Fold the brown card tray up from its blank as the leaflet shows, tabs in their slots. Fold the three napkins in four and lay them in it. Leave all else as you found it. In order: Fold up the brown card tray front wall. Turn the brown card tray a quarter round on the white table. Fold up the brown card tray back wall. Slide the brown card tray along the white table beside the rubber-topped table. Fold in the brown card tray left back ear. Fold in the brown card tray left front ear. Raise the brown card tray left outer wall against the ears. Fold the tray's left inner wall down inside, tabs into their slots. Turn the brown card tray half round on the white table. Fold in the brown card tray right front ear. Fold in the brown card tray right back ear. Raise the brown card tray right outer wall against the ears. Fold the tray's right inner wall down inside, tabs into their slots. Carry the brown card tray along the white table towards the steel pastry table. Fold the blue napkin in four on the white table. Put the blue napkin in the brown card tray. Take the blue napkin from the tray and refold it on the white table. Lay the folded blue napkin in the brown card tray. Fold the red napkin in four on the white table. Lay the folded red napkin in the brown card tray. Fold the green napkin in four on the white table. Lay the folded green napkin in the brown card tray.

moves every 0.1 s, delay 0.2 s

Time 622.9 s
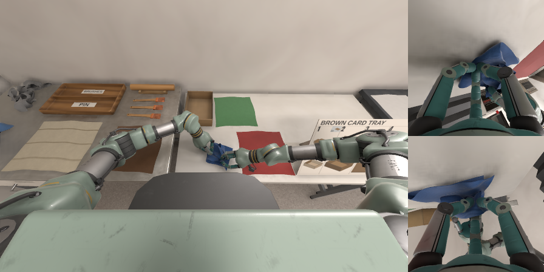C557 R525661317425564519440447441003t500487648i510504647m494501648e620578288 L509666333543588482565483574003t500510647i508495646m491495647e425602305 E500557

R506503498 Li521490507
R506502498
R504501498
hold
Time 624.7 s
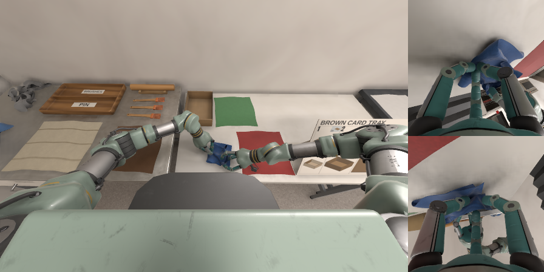C557 R528663317430569516437450440027t500479647i519511647m481511647e619575291 L509666333543589482565483574004t500510647i508495646m491495647e425602305 E500557

R499499502499498487500t500498500i502501500m498501500
R500500502498498483500t500495501i506503502m495503502
R500500501498499482500m495503502
R501500502498499481500 Li523491508
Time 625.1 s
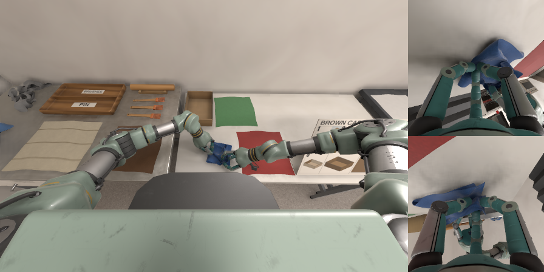C557 R528663317435575515434454440019t500482645i514509645m485509645e617573294 L509666333543589482565483574004t500510647i509495646m491495647e425602305 E500557

R502501502498499481500
R504500503499499482500e479488521
R505501502498499483500e482494516
R507500502498499483500e485500511
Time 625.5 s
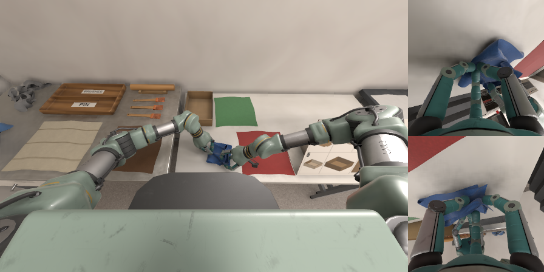C557 R529664318451587512427467440029t500477646i520511647m480511647e611568302 L509666333543588482565483574004t500510647i509495647m491495647e425602305 E500557

R507501502498499483500e484499512 Li523491507
R508501502498499483500e481497514
R509500502498500484500e482496513
R510500501499500487500e489498508
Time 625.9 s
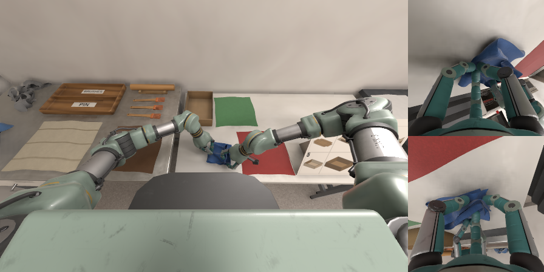C557 R531664319467594510423479440029t500477646i520511647m480511647e606567306 L509666333543588482565483574004t500510647i508495647m491495647e426602305 E500557

R512500501499500491500e498501501
R513500500500500494500
R514499500500500496500
R513497499500500496500
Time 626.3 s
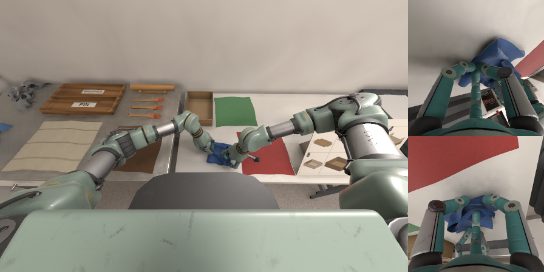C557 R536665319484598508421492440029t500477646i520511647m480511647e602566309 L509666333543588482565483574004t500510647i508495647m491495647e426602305 E500557

R512493499 Li524491507
R510488499500500502500
R508482500500500507500
R507477499500500512500
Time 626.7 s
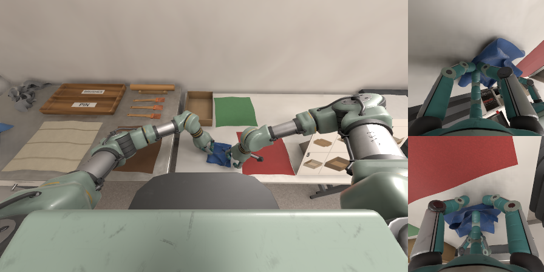C557 R540665319489599507420495440029t500477646i520511647m480511647e603566308 L509666333543588482565483574004t500510647i508495647m491495647e425602305 E500557

R505473499500500514500
R504471499500500515500
R503472500500500514500
R501480500
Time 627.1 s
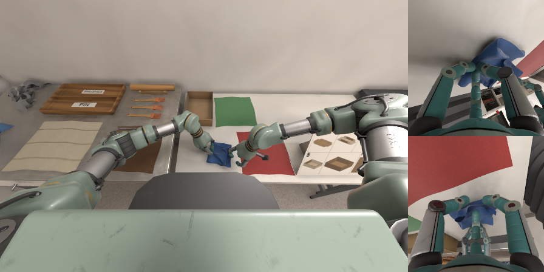C557 R543658319478597507421487440029t500477646i520511647m480511647e612561303 L509666333543588482565483574004t500510647i508495647m491495647e426602305 E500557

R500489500501500505500 L497505499
hold
hold
hold
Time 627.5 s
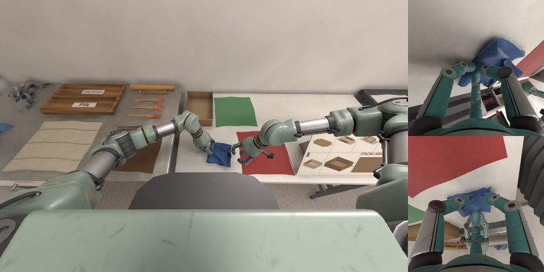C557 R543651319467594508423478440029t500477646i520511647m480511647e619558297 L509666333543589482565483574004t500510647i509495647m491495647e425602305 E500557

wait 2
R491500504498502500500t500504500i495497500m504498500
R482501510497503501500
R474502515496505502500t500504500i495497500m504497500
R472503517496505502500t500504501i495498500m504497500
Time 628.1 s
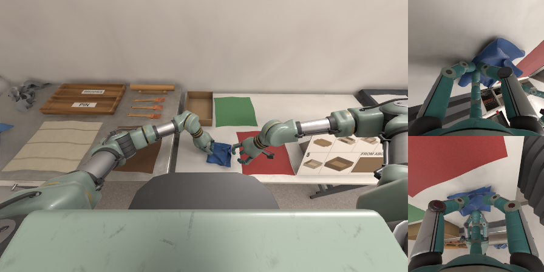C557 R543651319466594508424478440029t500477646i520511647m480511647e619558297 L509666333543588482565483574004t500510647i509495647m491495647e425602305 E500557

R472503516496505502500t500504500m504497500
R472503515496505502500t500501500i497499499m502499499
R473504515496505502500t500506497i492495496m508496496
R475507515496505501500t500503499i496497498m504498498
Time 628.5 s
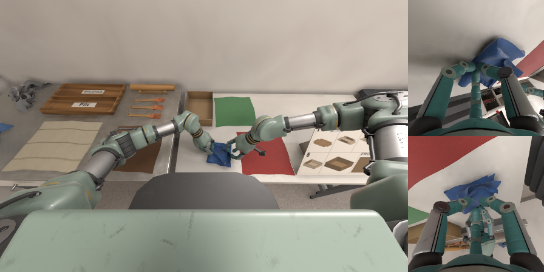C557 R535653325464593505421473445016t500484647i513508647m486508647e612559303 L509666333543588482565483574004t500510647i509495647m491495647e425602305 E500557

R478511514498504501500t500507497i492495496m508496496
R481516512t500509496i489494493m511494494
R485520509t500498502i505503503m496502503
R490522508500500500500i506504503 Li523490507
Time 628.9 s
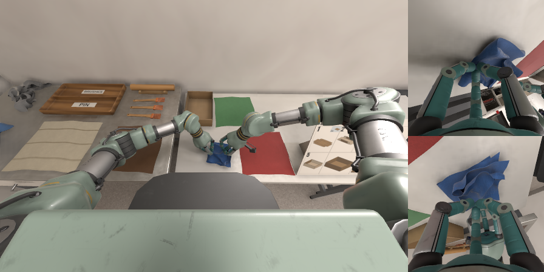C557 R526655330463593503418469451004t500488645i507504644m492505644e604561309 L509666333543588482565483574004t500510647i509495647m491495647e425602305 E500557

R495520507i506504503
R500518506
R507513504t500499500
R512508503
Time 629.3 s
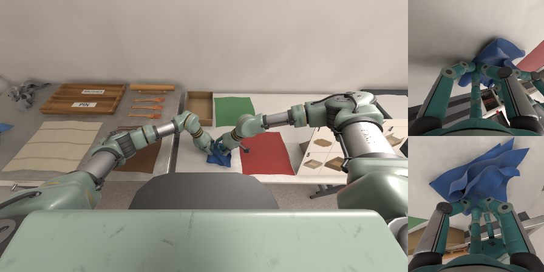C557 R523662333463593503418469452009t500487647i511506646m489506646e598567311 L509666333543588482565483574004t500510647i509495647m491495647e426602305 E500557

R516503504
R518501504
R519500504
R519500504
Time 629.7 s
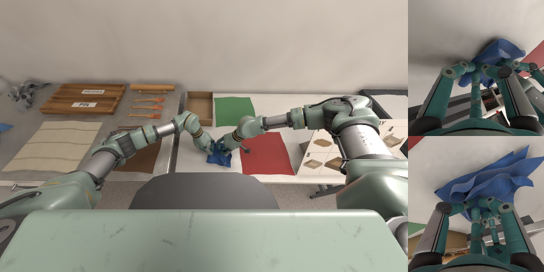C557 R526666335463593503418469451011t500487646i512507646m488507647e599569310 L509666333543588482565483574004t500510647i509495647m491495647e426602305 E500557

R519500504
R518499504 Li524490507
R518499504t500498501
R517498504
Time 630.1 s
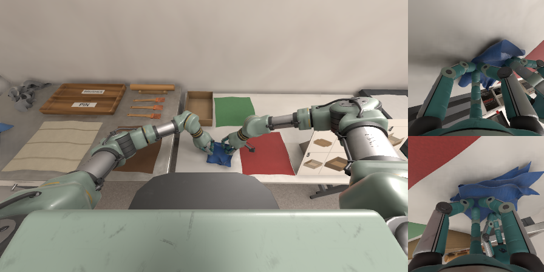C557 R531666336463593503418469452011t500487646i512507647m488507647e603568308 L509666333543588482565483574004t500510647i509495647m491495647e426602305 E500557

R516496503e508495496
R515493501t500494501i504502500m497502500e508494496
R512486499501501501500t500491500i508505500m492505500e511489495
R509479496501501502500
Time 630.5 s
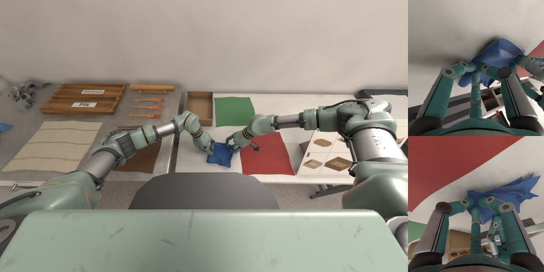C557 R538666338463593503418469451012t500486647i512507647m488507647e606568305 L509666333543588482565483574004t500510647i509495646m491495647e425602305 E500557

R507472493502501503500i505503500
R505467490
R505465489502500503500
R504466489502501503500
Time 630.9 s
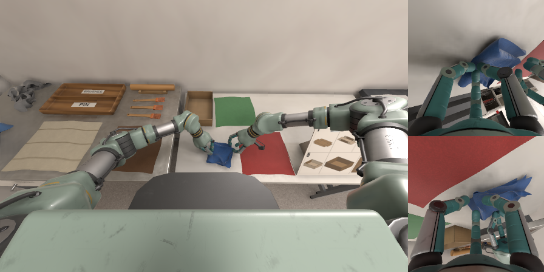C557 R542660337461592505418468452028t500477647i519511646m481511647e611563303 L509666333543588482565483574004t500510647i509495646m491495647e425602305 E500557

R503476492
hold
R499495498 Li523490507
hold
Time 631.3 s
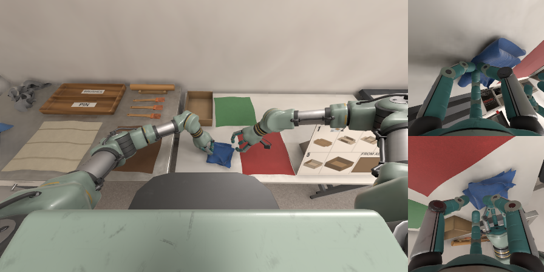C557 R543650334458591507419467452030t500477647i520512646m480511647e617557298 L509666333543588482565483574004t500510647i509495646m491495647e425602305 E500557

hold
hold
hold
R490501494500500499500t500505500i497498500m504498500
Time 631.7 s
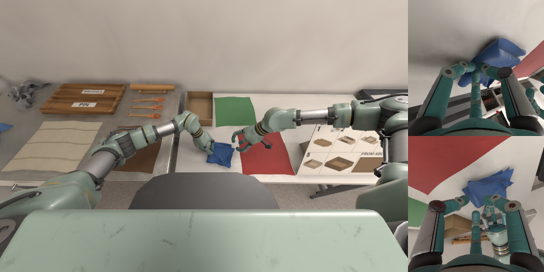C557 R543649334458590507419466452030t500477647i520512646m480511647e618557298 L509666333543588482565483574004t500510647i509495646m491495647e425602305 E500557

R480504489500500497500i496498500m505497500
R472506484500500496500t500505500i496498500m505497500
R470507483500500496500t500505500i496497500m505498500
R470507482500500496500t500502499i498499499m503499499
R470507482500500496500t500506497i493496496m508495496
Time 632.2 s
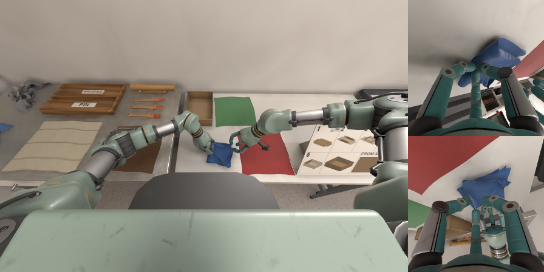C557 R539650331460591507418468452021t500482647i517510647m484509647e615558300 L509666333543589482565483574004t500510647i509495646m491495647e425602305 E500557

R471508482500500496500t500502499i498499499m503498499
R472510484500500496500t500506498i493496497m507496496
R474513485t500508497i490494495m510494494 Li523490508
R477516487t500510495i488493493m512493492
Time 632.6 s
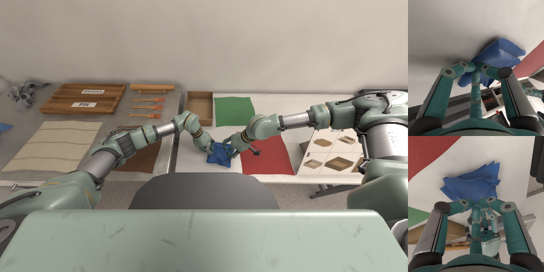C557 R530653326464593507417472452009t500487645i512507644m490506645e608561305 L509666333543588482565483574004t500510647i509495646m491495647e425602305 E500557

R481519488t500494503i505503504m493504504
R486521490t500493503
R491520491
R498518492
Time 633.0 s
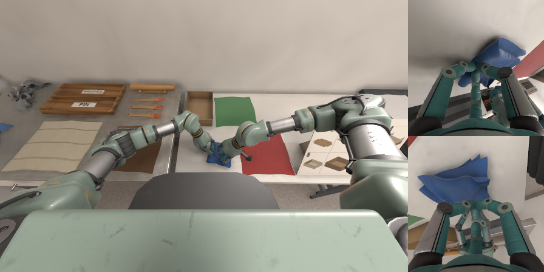C557 R522658322466594507416474452000t500491644i507504643m494503643e602567309 L509666333543588482565483574004t500510647i509495647m491495647e426602305 E500557

R504513493
R510509493 Li523490507
R514504493
R516502492
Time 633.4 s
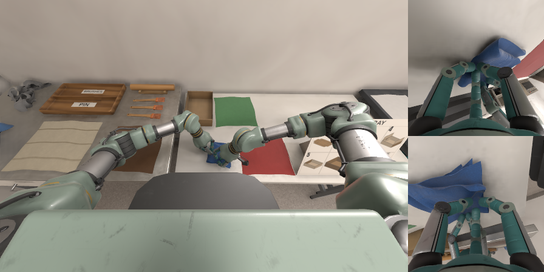C557 R520664319466594507416474452014t500485646i513507647m487507646e600573308 L509666333543588482565483574004t500510647i509495647m491495647e426602305 E500557

R516500492
R516500493
R516499493
R516499493
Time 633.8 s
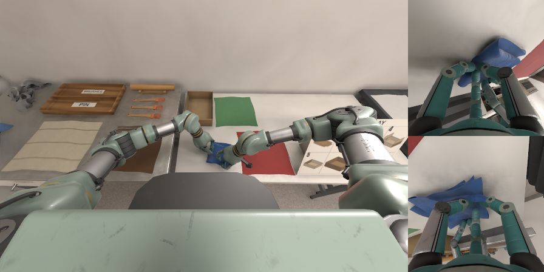C557 R525666317466594507416474452014t500485646i513507647m487507646e604574305 L509666333543588482565483574004t500510647i509495647m491495647e425602305 E500557

R516499494
R516499495t500500501
R516496496
R517492496t500495501i504502500m496502500
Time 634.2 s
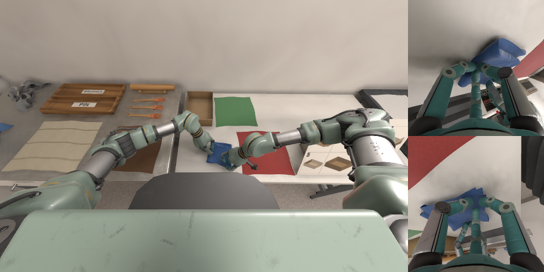C557 R531666315466594507416473452013t500485646i513507647m487507646e609573302 L509666333543588482565483574004t500510647i509495647m491495647e425602305 E500557

R519484499500500502500t500486500i512507500m489507500
R521476501500500503500
R522468504500500504500
R523463505500499505500t500498500e523465485
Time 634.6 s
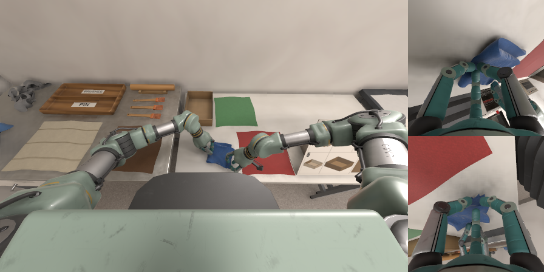C557 R536664313466594507417473452022t500480647i516509647m483509646e614570298 L509666333543588482565483574004t500510647i509495647m491495647e425602305 E500557

R523460506500500505500e524464482
R522461506500500505500e525473476
R515471504
hold
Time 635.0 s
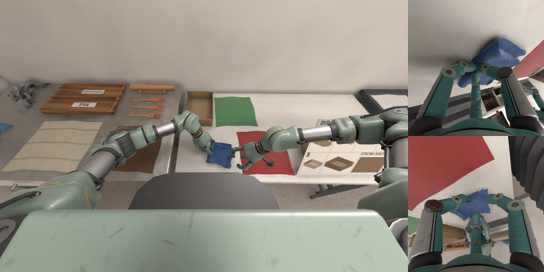C557 R544653315461592507418469452040t500472647i524514647m476514647e622560293 L509666333543588482565483574004t500510647i509495647m491495647e425602305 E500557

hold
hold
Li522490507
hold
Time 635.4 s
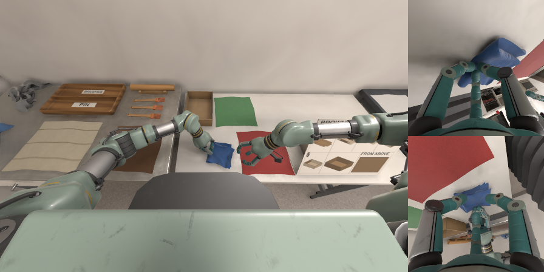C557 R548646316458591507419467452040t500472647i525514647m476514647e627556287 L509666333543589482565483574004t500510647i509495647m491495647e425602305 E500557

hold
L497499498501500504500t500504500i526488506m496498500
L496493498503500506500t500512500i535483504m489494500
L497489499504500509500t500519500i543478500m483491500
L497489499505501509500i540479498m486492500
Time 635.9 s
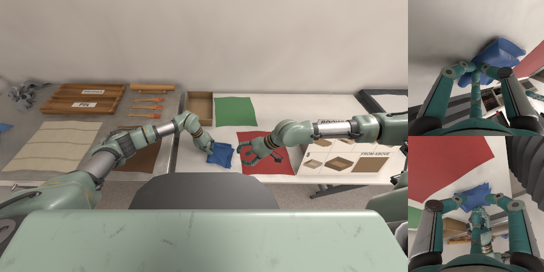C557 R548646316458591507419467452040t500472647i525514647m476514647e627556287 L509666333543589482565483574005t500511647i509495647m491494647e425602305 E500557

L499491499505502511500i532483497
L500493498506502512500i520489498
L503495498506503514500i508494499
L504495498506503514500i497500501
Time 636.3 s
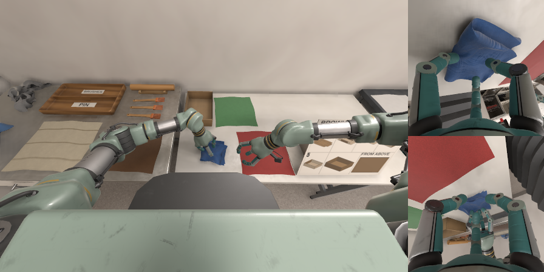C557 R548646316458591507419467452040t500472647i525514647m476514647e627556287 L508662333533593487567486573055t500529647i544477647m476486647e426597308 E500557

L505496498506503514500i479510502
L504497498506503513500i476512501
L503498498505503512500i480510500
L501500498504504511500i489506499
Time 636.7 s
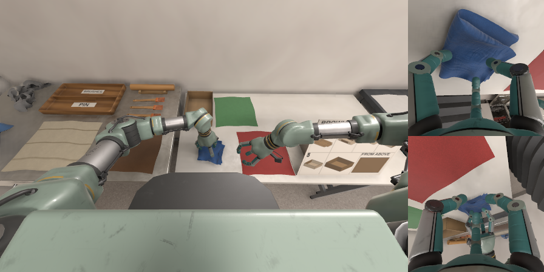C557 R548646316458591507419467452040t500472647i525514647m476514647e627556287 L509662332518598493571492570059t500530647i547474647m474485647e433592312 E500557

L501501498504504510500
L500503498504504509500
L500501499503503506500
hold
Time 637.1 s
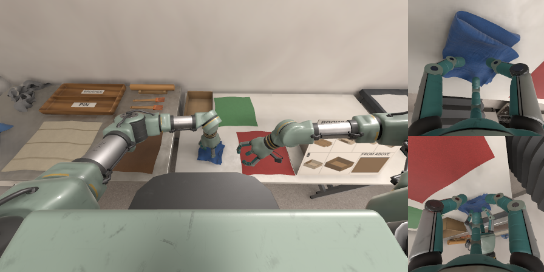C557 R548646316458591507419467452040t500472647i525514647m476514647e627556287 L510662332505600497575498566044t500530647i527484647m474485647e440589315 E500557

L499499499
hold
hold
hold
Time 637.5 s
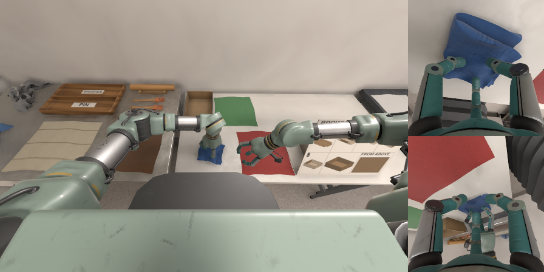C557 R548646316458591507419467452040t500472647i525514647m476514647e627556287 L510663332499600500576501564044t500530647i527485647m474485647e443587316 E500557

L494494500500496499500
L488489501500493499500t500501500m499499500
L481488502500490498500
L478490502500489498500
L477496502499489497500
L479500502499490497500
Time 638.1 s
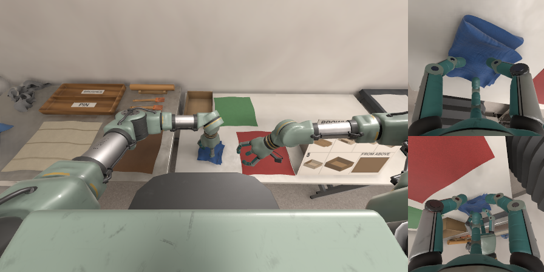C557 R548646316458591507419467452040t500472647i525514647m476514647e627556287 L507660332500600500573500569045t500531647i527485647m474484647e439587316 E500557

L483505501500493498500
L489508500500496499500
L494510499
L496512500
